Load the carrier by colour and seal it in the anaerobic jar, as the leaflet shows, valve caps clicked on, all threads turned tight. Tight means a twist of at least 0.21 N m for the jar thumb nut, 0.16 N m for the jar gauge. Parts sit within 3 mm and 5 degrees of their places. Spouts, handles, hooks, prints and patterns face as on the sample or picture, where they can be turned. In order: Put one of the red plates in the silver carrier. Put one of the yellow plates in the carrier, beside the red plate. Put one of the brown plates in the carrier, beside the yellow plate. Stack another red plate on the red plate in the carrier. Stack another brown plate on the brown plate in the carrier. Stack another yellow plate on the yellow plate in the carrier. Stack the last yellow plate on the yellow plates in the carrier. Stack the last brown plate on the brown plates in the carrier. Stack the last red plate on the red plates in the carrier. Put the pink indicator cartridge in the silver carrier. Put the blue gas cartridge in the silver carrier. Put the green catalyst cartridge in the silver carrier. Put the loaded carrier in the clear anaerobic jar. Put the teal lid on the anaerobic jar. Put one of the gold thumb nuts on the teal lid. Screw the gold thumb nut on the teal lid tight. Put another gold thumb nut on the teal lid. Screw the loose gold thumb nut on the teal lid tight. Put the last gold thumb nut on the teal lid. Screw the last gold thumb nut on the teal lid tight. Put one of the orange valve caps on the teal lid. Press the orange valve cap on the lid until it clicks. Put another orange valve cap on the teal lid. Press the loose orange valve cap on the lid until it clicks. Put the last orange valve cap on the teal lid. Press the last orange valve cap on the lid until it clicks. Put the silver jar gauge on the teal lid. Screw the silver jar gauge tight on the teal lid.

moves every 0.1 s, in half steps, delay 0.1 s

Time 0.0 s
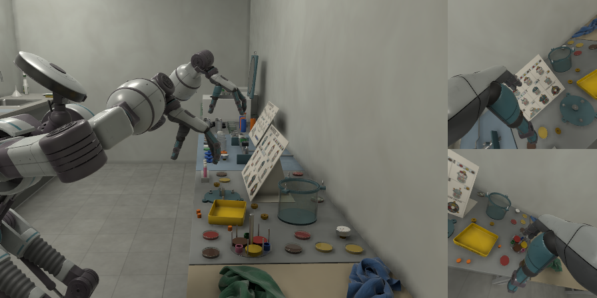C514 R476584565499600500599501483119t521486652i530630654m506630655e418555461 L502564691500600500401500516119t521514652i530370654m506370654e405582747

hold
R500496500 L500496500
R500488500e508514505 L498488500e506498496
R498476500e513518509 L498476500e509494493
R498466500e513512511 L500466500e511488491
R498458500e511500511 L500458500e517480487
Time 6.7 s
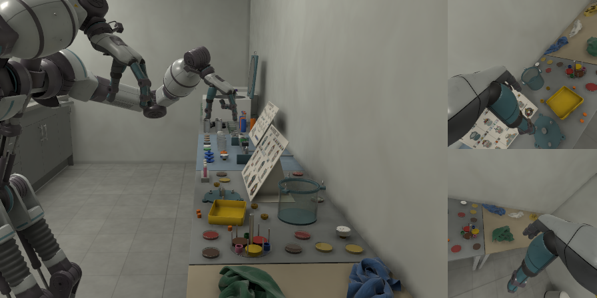C514 R435529503500600501580501440119t521486652i530630654m506630655e351509425 L497566634500600501406500534067t522502654i522383655m509445592e414567724

R479498466500508502500 L495584416498508498500t500497500i500503500e511544463
R493500483 L495588416500508500500t500496500i500504500e511544461
L493588416500508500500t500487501i500512501m500500497
R500500500498500500500 L493588418500508500500t499500500i499500500m500499500
L493588418500508500500t500499500i500501500m500500501
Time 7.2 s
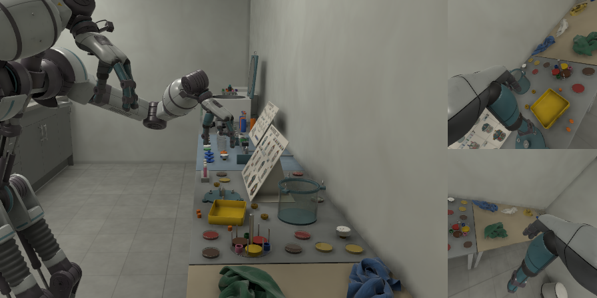C514 R431529496499600501577501436119t521486652i530630654m506630655e347510424 L495588612500600500409500541054t522494654i522392655m509446592e418579713

L493586416498508498500
L493586416498508498500t501491500i501510500m500501498
L493588416500508498500t500500499i500500499m500500499
L493586416500508498500t500498499i500501499m500500501
L493588416500508500500t500499500i500502500m500500501e503542444
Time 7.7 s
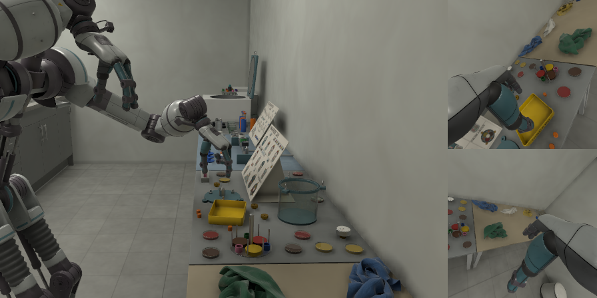C514 R431529497499600500577501436119t521486652i530630654m506630655e347509424 L494611591500600500412500548052t522492653i522394655m509446592e419592698

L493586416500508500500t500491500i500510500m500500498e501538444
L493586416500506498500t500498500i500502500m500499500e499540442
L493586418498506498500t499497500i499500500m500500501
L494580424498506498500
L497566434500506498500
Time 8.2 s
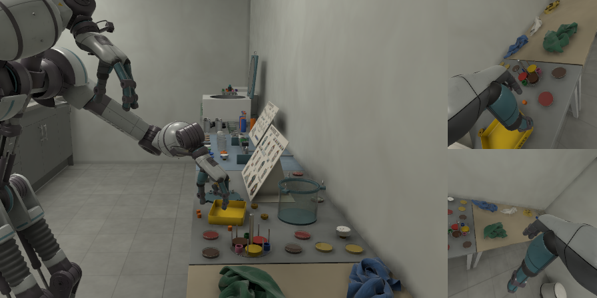C514 R431529496499600500577501436119t521486652i530630654m506630655e347509424 L492634570500600500415500553046t521488653i521397655m509446593e419602683

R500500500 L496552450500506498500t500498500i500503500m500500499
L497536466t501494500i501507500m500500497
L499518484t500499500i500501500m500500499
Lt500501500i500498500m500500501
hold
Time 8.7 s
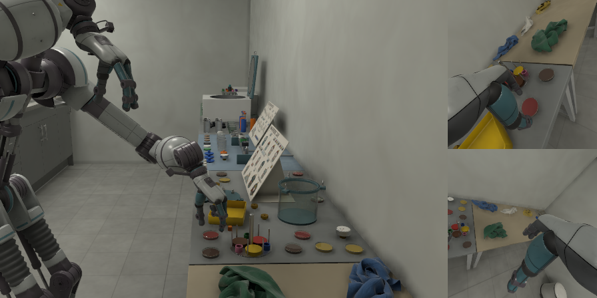C514 R431529496499600500577501436119t521486652i530630654m506630655e347509424 L491643560500600500417500556040t522484653i521402655m509446591e419605676

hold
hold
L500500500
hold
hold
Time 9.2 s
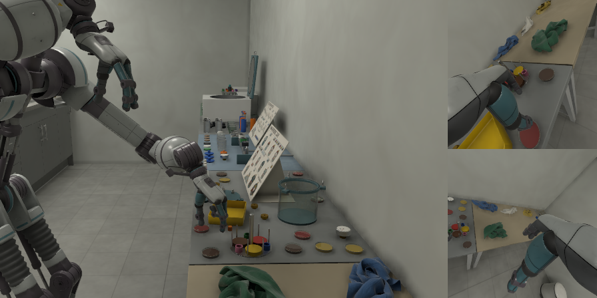C514 R431529496499600500577501436119t521486652i530630654m506630655e347510424 L491643560501600500417501556044t521486653i521398655m509446593e418605676

L498490504
L495482510
L484482525500498500500
L473492540500496502500
L470506549500496502500e478500550
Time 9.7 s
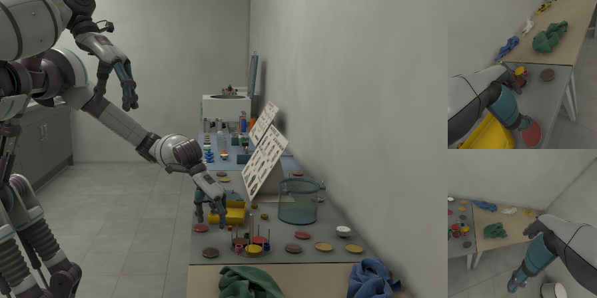C514 R431529496499600500577501436119t521486652i530630654m506630655e347510424 L489641563501600500416501555044t521486653i521398655m509446593e417605681

L474514546500496500500e476500548
L479516534
L486512521500498500500
L493508511
L498504504
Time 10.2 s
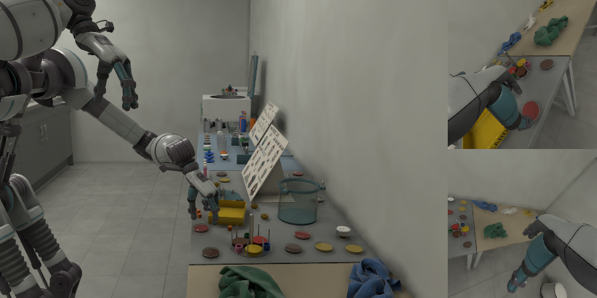C514 R431529497499600500577501436119t521486652i530630654m506630655e347510424 L483644572501600500415501553044t521486653i521398655m509446593e412606689

hold
hold
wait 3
L498494502
L497490506
L495496508
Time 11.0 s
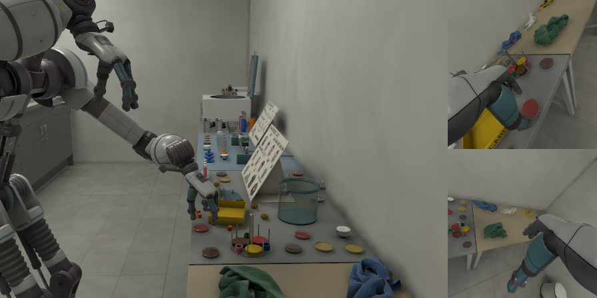C514 R431529496499600500577501436119t521486652i530630654m506630655e347510424 L483643573501600500415500553044t521486653i521398655m509446593e412605690

L495508508500498500500
L497510506
L498504502
hold
hold
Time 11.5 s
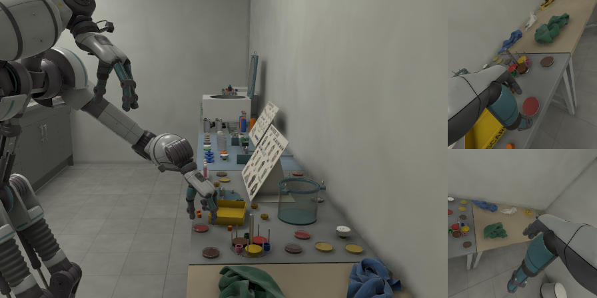C514 R431529496499600500577501436119t521486652i530630654m506630655e347509424 L482644574501600500415501552044t521486653i521398655m509446593e411606691

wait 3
L500516500
L500528500
L498532500
L500522500
L500514500
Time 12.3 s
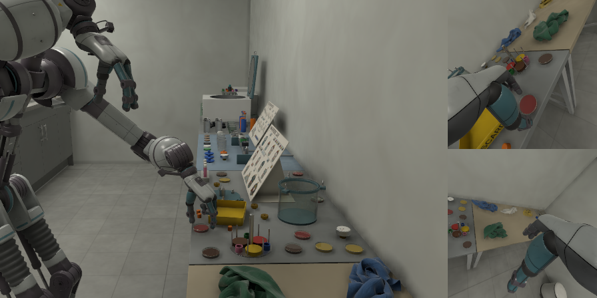C514 R431529496499600500577501436119t521486652i530630654m506630655e347510424 L482649574500600500415500552044t521486653i521398655m509446593e409607691

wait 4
L500502500
hold
hold
hold
L502500500t500498500i500502500
Lt500495500i500505500
hold
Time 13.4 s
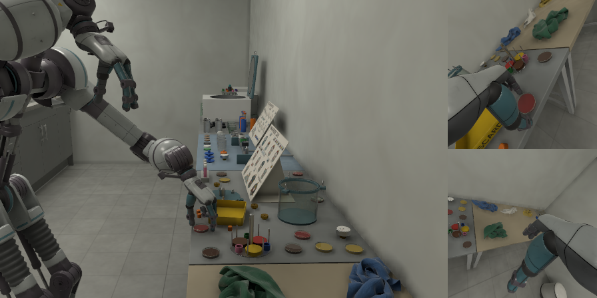C514 R431529496499600500577501436119t521486652i530630654m506630655e347510424 L482650574501600500415500552043t521486653i521399655m509446593e409608690

Lt500495500i500505500
L500500500t500496500i500505500
Lt500496500i500505500
Lt500496500i501505500
Lt500496500i501505500
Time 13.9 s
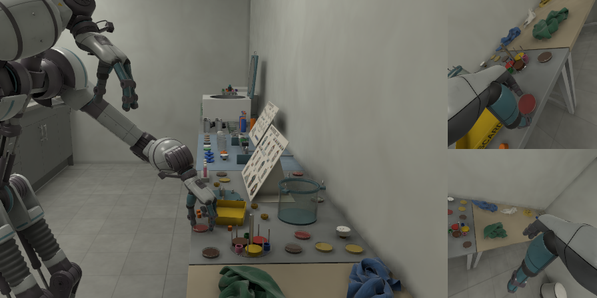C514 R431529496499600500577501436119t521486652i530630654m506630655e347510424 L482650574501600500415500552034t521480653i521407655m509446593e409608691

Lt500498500i500502500
Lt500494499i500506499m500500498
Lt501490498i501509498m500501496
Li501510498
Lt501488499i501511499m500500496
Lt501489499m500500496
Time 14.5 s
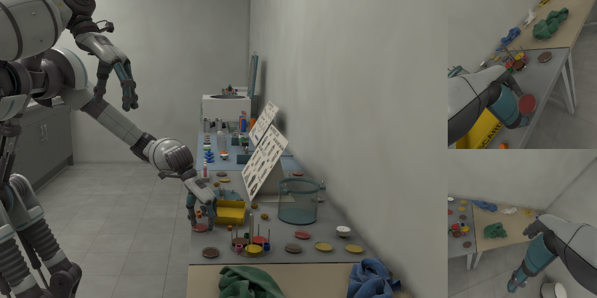C514 R431529496499600500577501436119t521486652i530630654m506630655e347510424 L482650574501600500415500552031t521479653i522409654m509446589e409608691

Lm500500496
Lm500500496
hold
L500498500m500500496
L504486498
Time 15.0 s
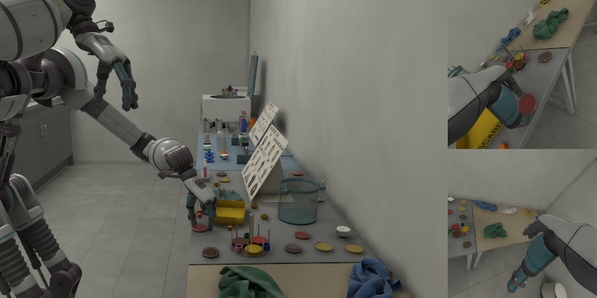C514 R431529496499600500577501436119t521486652i530630654m506630655e347510424 L482650574501600500415501552030t521478653i522409655m509446583e409608691

L512472495500502500500m500499497
L533458485500506500500
L554452476500510500500
L571446466500512502500m500499499e559460461
L579442465500514502500
